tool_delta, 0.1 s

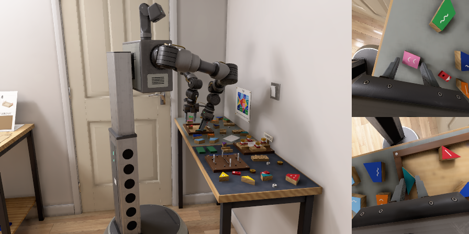R 161 490 1714, -38 93 -5, -14 0 99, 26. L 103 498 1982, -6 98 20, 97 0 26, 55. Base. Camera 527, 0 23 97, 100 1 0

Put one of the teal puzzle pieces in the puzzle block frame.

R500500500500500500510 L501499500500500500480 B500500500
